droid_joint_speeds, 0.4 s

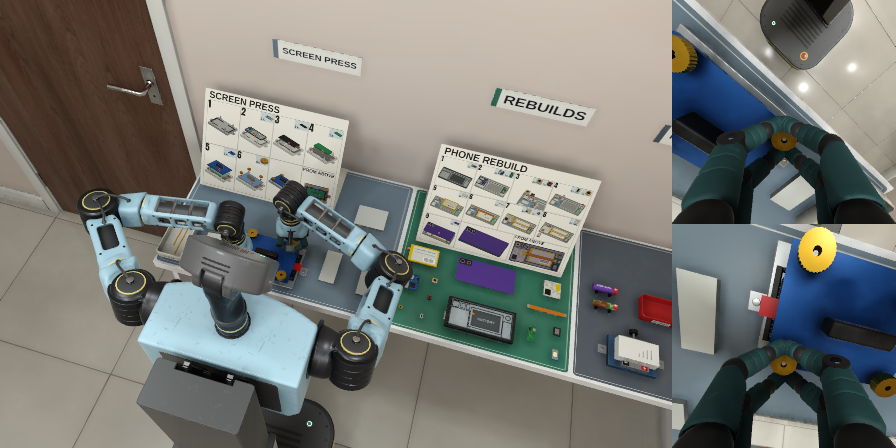R joints 68 11 -73 90 -112 102 149, 441 18 49, 0 0 -100, -25 97 0, 0, tips 19 -3 130, 19 4 130, -19 7 130, -19 -5 130. L joints 78 51 -87 132 -99 91 -147, 339 137 50, -1 0 -100, -67 74 1, 0, tips 19 1 130, 19 -6 130, -19 -5 131, -19 6 132. Torso joints 674. Base. Camera -315 -275 1399, 53 12 -84, 27 -96 3

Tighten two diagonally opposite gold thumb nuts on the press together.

[0.05, 0.01, -0.05, -0.01, 0.06, -0.03, -0.89, 0.89, -0.001, -0.048, 0.012, 0.000, 0.050, 0.015, 0.000, 0.051, 0.016, 0.000, -0.053, 0.015, -0.04, -0.01, 0.04, 0.00, -0.01, 0.03, 0.91, 0.88, 0.002, 0.047, 0.010, 0.000, -0.055, 0.017, 0.000, -0.059, 0.017, 0.000, 0.056, 0.016, -0.001, 0.000, 0.000, 0.000]
